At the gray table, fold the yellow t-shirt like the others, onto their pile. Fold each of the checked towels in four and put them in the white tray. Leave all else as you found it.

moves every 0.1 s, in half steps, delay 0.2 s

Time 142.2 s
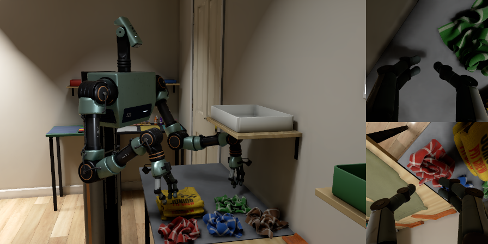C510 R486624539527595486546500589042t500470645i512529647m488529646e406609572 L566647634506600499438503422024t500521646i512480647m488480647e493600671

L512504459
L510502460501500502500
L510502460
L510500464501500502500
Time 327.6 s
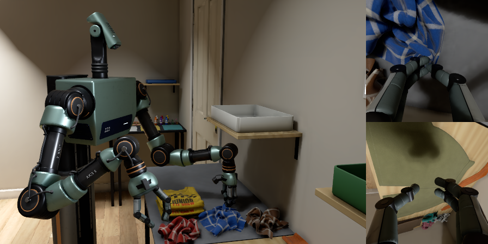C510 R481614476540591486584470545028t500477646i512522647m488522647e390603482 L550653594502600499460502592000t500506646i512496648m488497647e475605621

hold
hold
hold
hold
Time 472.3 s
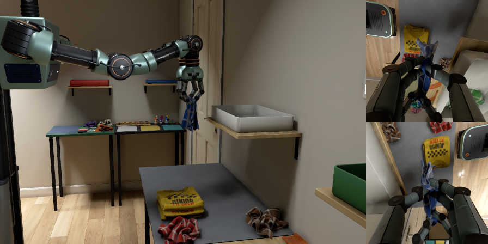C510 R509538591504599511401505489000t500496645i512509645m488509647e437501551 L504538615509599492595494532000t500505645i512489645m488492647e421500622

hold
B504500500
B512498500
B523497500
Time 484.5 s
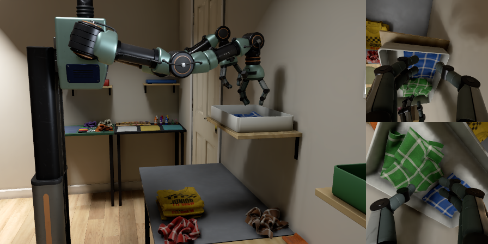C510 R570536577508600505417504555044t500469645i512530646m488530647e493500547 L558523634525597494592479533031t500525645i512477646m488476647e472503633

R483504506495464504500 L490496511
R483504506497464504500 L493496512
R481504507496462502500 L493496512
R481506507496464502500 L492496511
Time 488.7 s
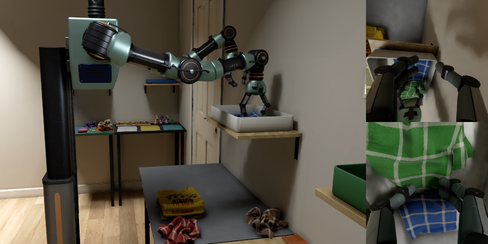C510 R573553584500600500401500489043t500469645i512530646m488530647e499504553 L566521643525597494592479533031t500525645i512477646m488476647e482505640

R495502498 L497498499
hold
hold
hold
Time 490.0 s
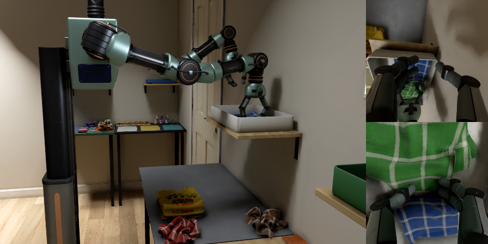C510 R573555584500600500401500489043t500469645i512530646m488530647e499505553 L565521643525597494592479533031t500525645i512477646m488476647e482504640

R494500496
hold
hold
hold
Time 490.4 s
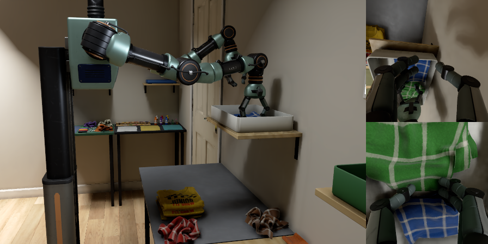C510 R572556584500600500401500489043t500469645i512530646m488530647e499506553 L565521643525597494592479533031t500525645i512477646m488476647e482504640

Rt500505500i500495500m500495500
R497498499
R497500499t500505500m500495500
R497502499t500505500i500496500m500495500
Rt500505500i500496500m500495500
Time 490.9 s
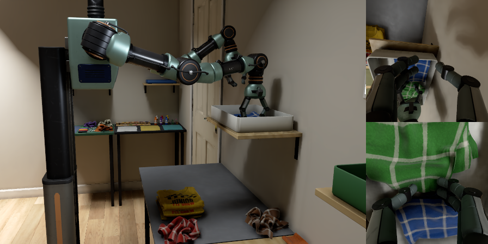C510 R573556584500600500401500489035t500473645i512526646m488526647e499505553 L565521643525597494592479533031t500525645i512477646m488476647e482504640

R496500497t500505500i500496500m500495500
R496502497t500505500i500496500m500495500
Rt500505500i500496500m500495500
R496500497t500504500i500496500m500495500
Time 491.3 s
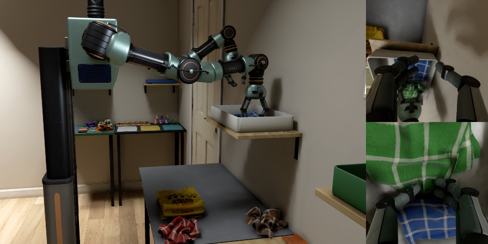C510 R573556584500600500401500489025t500479645i512522646m488520646e499504553 L565521643525597494592479533031t500525645i512477646m488476647e482504640

R499502498t500505500i500496500m500495500
Rt500505500i500496500m500496500
Rt500504500i500496500m500496500
R496502497t500504500i500496500m500496500
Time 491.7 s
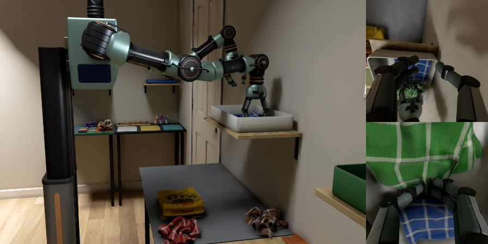C510 R574556585500600500401500489014t500485645i512517646m488514646e500503553 L565521643525597494592479533031t500525645i512477646m488476647e482504640

Rt500504500i500496500m500496500
R496502497t500504500i500496500m500496500
Rt500504500i500496500m500496500
Rt500504500i500496500m500496500
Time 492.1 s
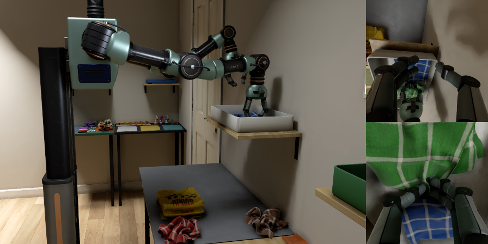C510 R574556585500600500401500489004t500490645i512513646m488510646e501501553 L565521643525597494592479533031t500525645i512477646m488476647e482504640

R494500496t500504500i500496500m500496500
Rt500505500i500495500m500495500
Rt500501500i500494500m500495500
Ri500493499m500494499
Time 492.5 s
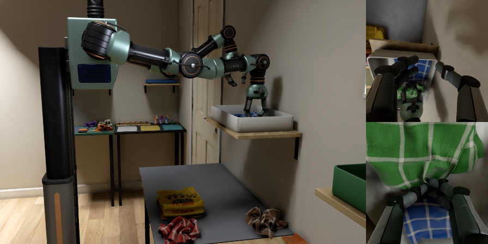C510 R575556585500600500401500489000t500492646i512510647m488508647e501500553 L565521643525597494592479533031t500525645i512477646m488476647e482504640

R494504496i500492499m500497499
Ri500492499
R494504496t500509496i500493497m500493497
Rt500519490i500487492m500485493
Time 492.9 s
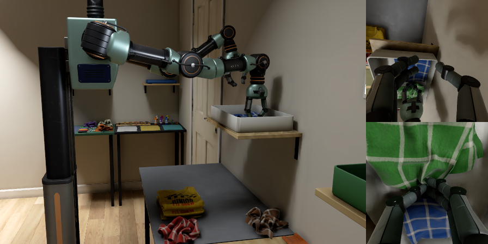C510 R575556585500600500401500489000t500490647i512507648m488506648e501499553 L565521643525597494592479533031t500525645i512477646m488476647e482504640

Rt500527484i500480488m500479489
Rt500528484m500479489
Rt500527484i500479489
hold
hold
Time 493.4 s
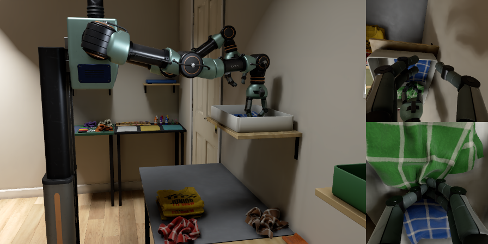C510 R575556585500600500401500489000t500492646i512506647m488505647e501499553 L565521643525597494592479533031t500525645i512477646m488476647e482504640

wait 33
R494496496
R493488494
R494474492
R495462489t500525485
R496444482
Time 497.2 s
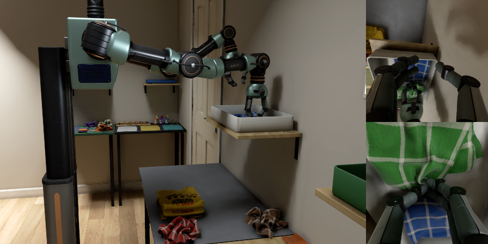C510 R575555585500600500401500489000t500494645i512504646m488504647e501500553 L565521643525597494592479533031t500525645i512477646m488476647e482504640

R493436477
R491454482
hold
hold
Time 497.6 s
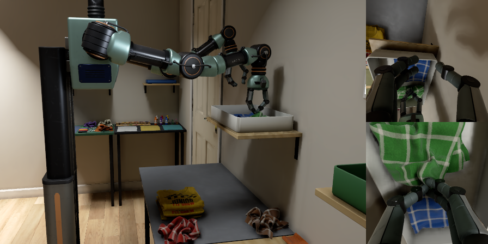C510 R575545582500600500401500489000t500495645i512504646m488504647e501500552 L565521643525597494592479533031t500525645i512477646m488476647e482504640

hold
R495498498
hold
hold
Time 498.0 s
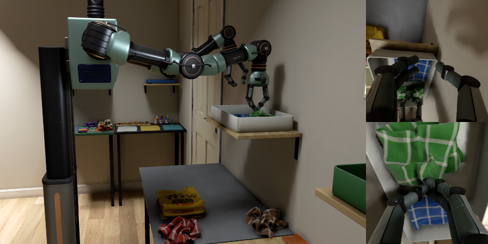C510 R575543581500600500401500489000t500495645i512504646m488504647e501500551 L565521643525597494592479533031t500525645i512477646m488476647e482504640

hold
hold
hold
R509478487502504495500
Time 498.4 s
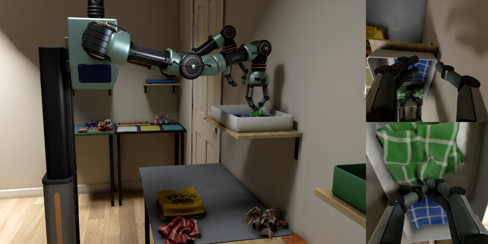C510 R574543581500600500401500489000t500495645i512504646m488504647e501500551 L565521643525597494592479533031t500525645i512477646m488476647e482504640

R521456475502510490500
R525442468502512486500
R522440472500512487500
R519436475500510487500
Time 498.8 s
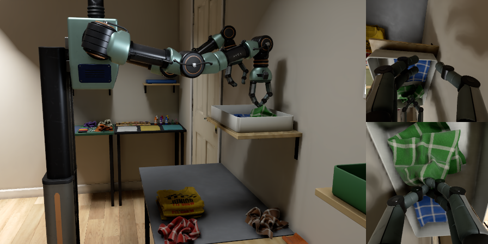C510 R578538578504600501400504493000t500495645i512504646m488503647e502499550 L565521643525597494592479533031t500525645i512477646m488476647e482504640

R515436480500508487500
R508436483500506487500
R505432487499504489500
R505430487499504489500
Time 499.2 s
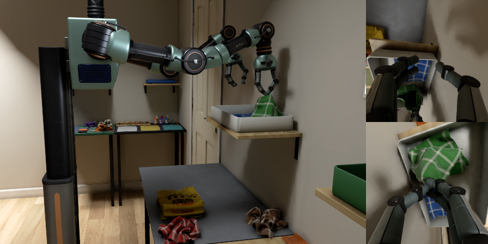C510 R583525573514599500401514500000t500495645i512505646m488503647e504496548 L565521643525597494592479533031t500525645i512477646m488476647e482504640

R503432488499504489500
R502432490500504491500
R500430491500502491500
R499430494499502489500
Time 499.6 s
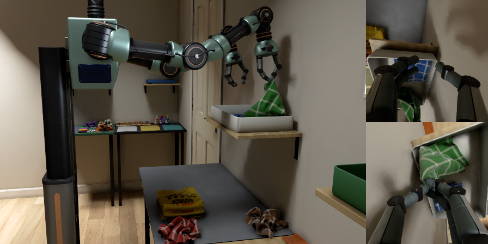C510 R584511571522598500402522502000t500495645i512505646m488503647e505492548 L565521643525597494592479533031t500525645i512477646m488476647e482504640

R499432494499504489500
R498430496499504489500
R497432495498502487500
R496432497500502487500
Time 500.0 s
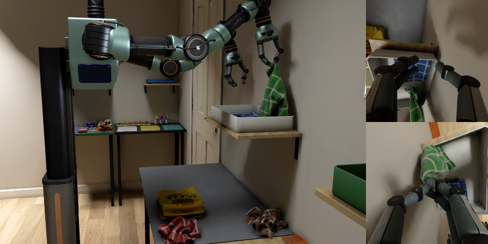C510 R586497569528596499404528505000t500495645i512505646m488504647e505485548 L565521643525597494592479533031t500525645i512477646m488476647e482504640

R496432497500504487500
R496430497499504485500
R496430497499502485500
R495428498499502485500
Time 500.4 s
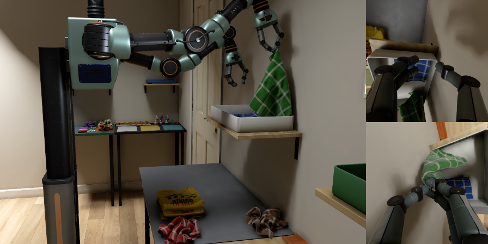C510 R586483569537593498407537507000t500495645i512504646m488504647e505479548 L565521643525597494592479533031t500525645i512477646m488476647e482504640

R495430498498504486500
R495432498499504483500
R495438498499502483500
R495458498
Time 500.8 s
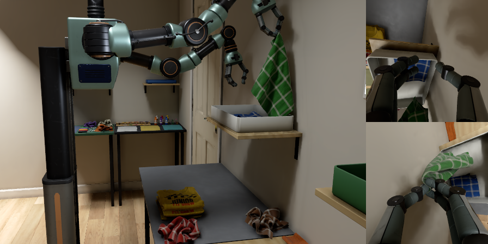C510 R586468568547588496412547508000t500495645i512504646m488504647e504472549 L565521643525597494592479533031t500525645i512477646m488476647e482504640

hold
hold
hold
hold
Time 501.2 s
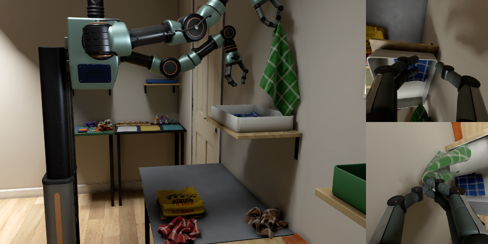C510 R586461569552585495415553508000t500496645i512504646m488504647e504468550 L565521643525597494592479533031t500525645i512477646m488476647e482504640

hold
hold
hold
hold
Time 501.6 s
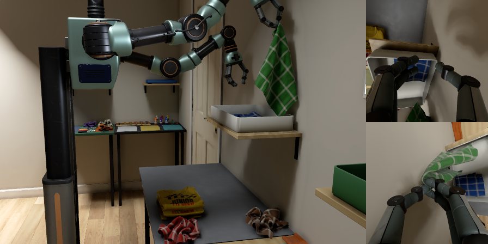C510 R586461568552585495415552508000t500496645i512504646m488504647e504468550 L565521643525597494592479533031t500525645i512477646m488476647e482504640

R497500499
hold
hold
hold
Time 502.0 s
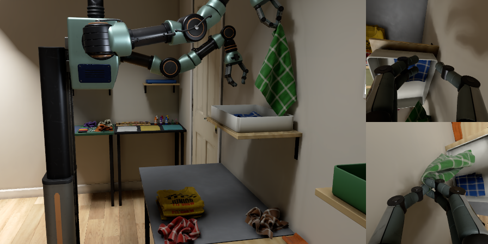C510 R586462568552585495415552508000t500496645i512504646m488504647e504468550 L565521643525597494592479533031t500525645i512477646m488476647e482504640

hold
hold
hold
hold
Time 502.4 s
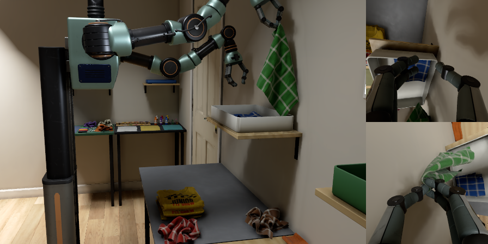C510 R586462568552585495415552508000t500496645i512504646m488504647e504468550 L565521643525597494592479533031t500525645i512477646m488476647e482504640

hold
hold
hold
hold
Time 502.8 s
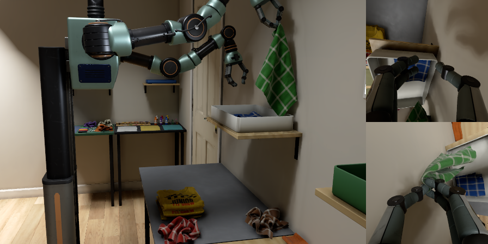C510 R586462568552585495415552508000t500496645i512504646m488504647e504468550 L565521643525597494592479533031t500525645i512477646m488476647e482504640

hold
hold
hold
hold
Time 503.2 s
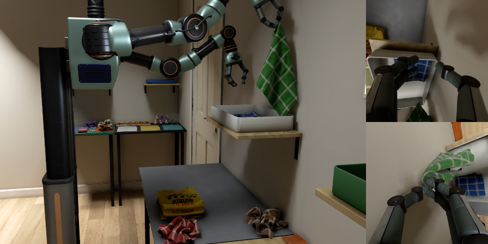C510 R586462568552585495415552508000t500496645i512504646m488504647e504468550 L565521643525597494592479533031t500525645i512477646m488476647e482504640

hold
hold
hold
hold
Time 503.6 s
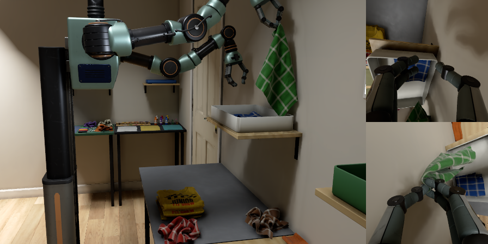C510 R586462568552585495415552508000t500496645i512504646m488504647e504468550 L565521643525597494592479533031t500525645i512477646m488476647e482504640

hold
hold
hold
hold
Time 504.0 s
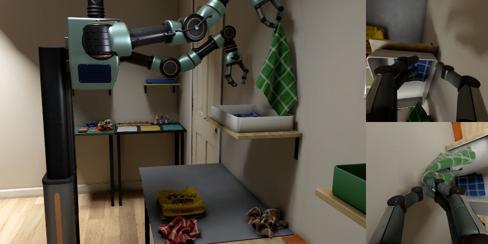C510 R586462568552585495415552508000t500496645i512504646m488504647e504468550 L565521643525597494592479533031t500525645i512477646m488476647e482504640

hold
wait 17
B494501501
B482504502
B467507504
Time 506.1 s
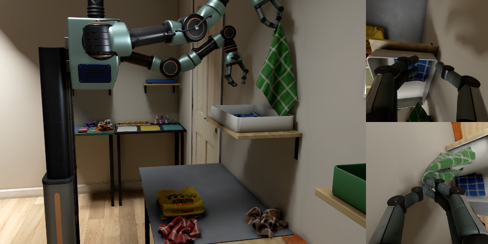C510 R586462568552585495415552508000t500496645i512504646m488504647e504468550 L565521643525597494592479533031t500525645i512477646m488476647e482504640

B455510505
B444512506
B440513506
B441513507
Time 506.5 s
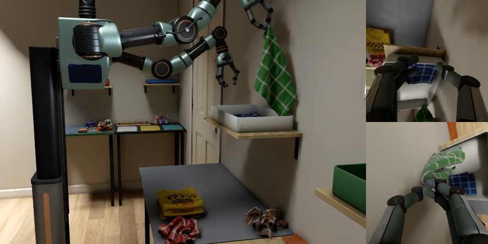C510 R573463570552586496415552507000t500496644i512504646m488504647e492469551 L551522645524597494592479534031t500525645i512477646m488476647e469505640

B445512507
B454510506
B468507504
B482504502
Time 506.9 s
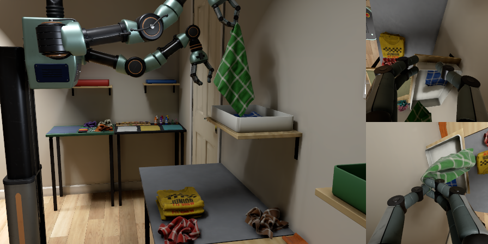C510 R545461574553585497415553506000t500496644i512504646m488504647e467468553 L522520648525597494591478536031t500525645i512477646m488476647e443504642

R507502497t500522486 B496505502
B504513507
B507526515
B508539522
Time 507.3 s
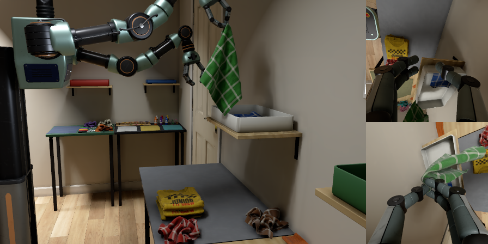C510 R539461575553585497415553505000t500496644i512504646m488504647e458468553 L515521650525597495591478536031t500525645i512477646m488476647e433504643

B509551529
B510559533
B511563536
B511563536
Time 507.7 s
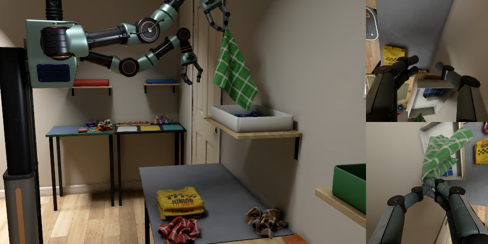C510 R540462606552585501415552499000t500496644i512504646m488504647e458468575 L510521678525597497588479543031t500525645i512477646m488476647e428505662

B511560535
B510552530
B509541525
B506530518
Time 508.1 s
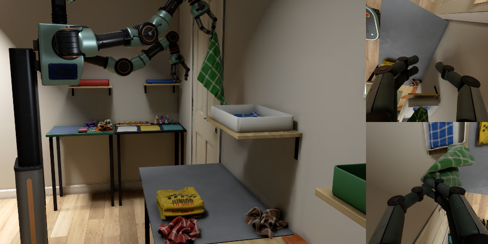C510 R531462653552585506415552490000t500496644i512504646m488504647e455468612 L495521721526597498583479551031t500525645i512477646m488476647e416505696

B503517511
hold
hold
hold
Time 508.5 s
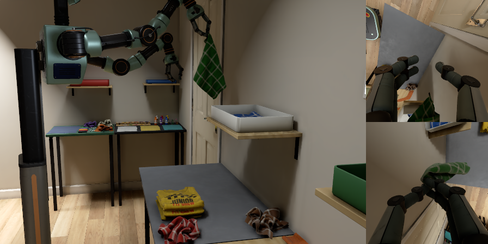C510 R527462673552585508416552486000t500496644i512504646m488504647e452468631 L487521740526597499581479555031t500525645i512477646m488476647e408505712

hold
hold
hold
hold
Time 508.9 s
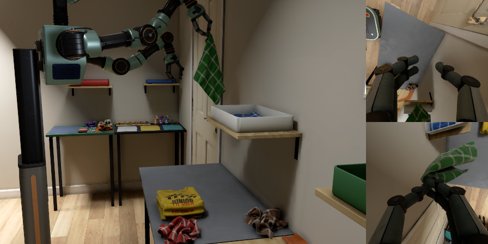C510 R528462668552585509416552487000t500496644i512504646m488504647e452468631 L489521736525597500581479555031t500525645i512477646m488476647e408504712

hold
hold
hold
Ri500482490
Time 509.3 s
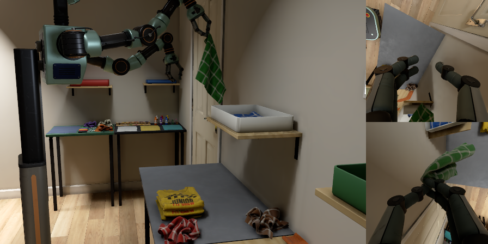C510 R527462671552585508416552486000t500496644i512504646m488504647e452468631 L488521738526597500581479555031t500525645i512477646m488476647e408504713

hold
hold
hold
hold
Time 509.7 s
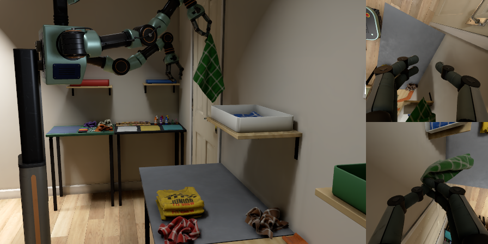C510 R528462670552585509416552487000t500496644i512504646m488504647e452468631 L488521737526597500581479555031t500525645i512477646m488476647e408504713

hold
hold
hold
hold
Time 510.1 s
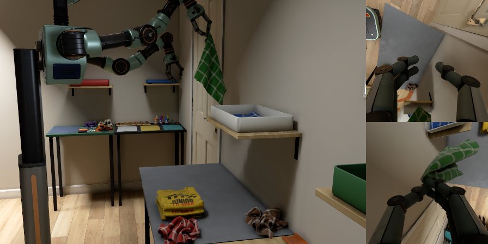C510 R528462670552585508416552487000t500496644i512504646m488504647e452468631 L488521737526597500581479555031t500525645i512477646m488476647e408504713

hold
L496498500
hold
hold
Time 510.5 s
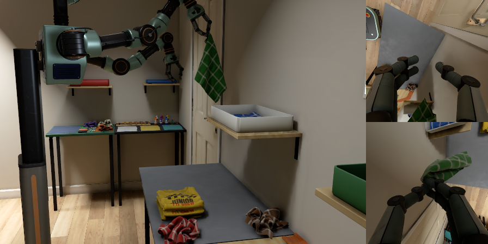C510 R528462670552585509416552487000t500496644i512504646m488504647e452468631 L488521737526597500581479555031t500525645i512477646m488476647e408504713

hold
hold
hold
hold
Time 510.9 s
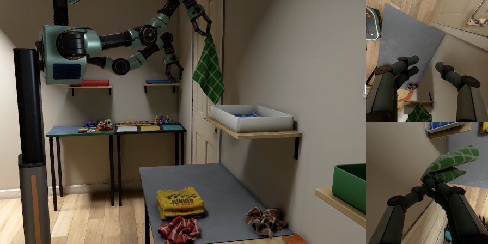C510 R528462670552585509416552487000t500496644i512504646m488504647e452468631 L488521737526597500581479555031t500525645i512477646m488476647e408505713

hold
hold
hold
hold
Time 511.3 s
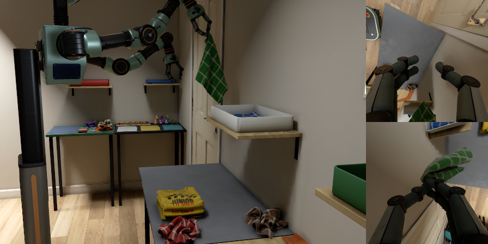C510 R528462670552585509416552487000t500496644i512504646m488504647e452468631 L488521737526597500581479555031t500525645i512477646m488476647e408505713

hold
hold
hold
hold
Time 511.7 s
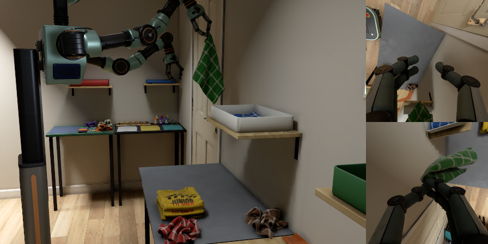C510 R528462670552585509416552487000t500496644i512504646m488504647e452468631 L488521737526597500581479555031t500525645i512477646m488476647e408505713

hold
hold
hold
hold
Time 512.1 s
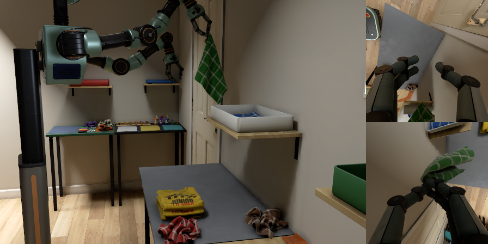C510 R528462670552585509416552487000t500496644i512504646m488504647e452468631 L488521737526597500581479555031t500525645i512477646m488476647e408505713

hold
hold
hold
hold
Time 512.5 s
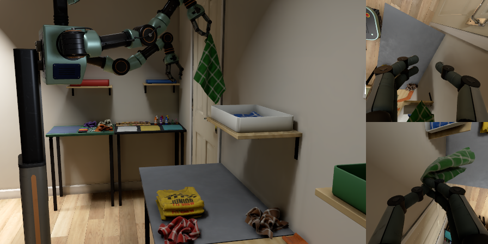C510 R528462670552585509416552487000t500496644i512504646m488504647e452468631 L488521737526597500581479555031t500525645i512477646m488476647e408505713

hold
hold
hold
hold
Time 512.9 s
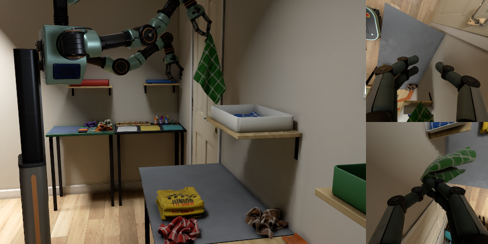C510 R528462670552585509416552487000t500496644i512504646m488504647e452468631 L488521737526597500581479555031t500525645i512477646m488476647e408505713

hold
hold
hold
hold
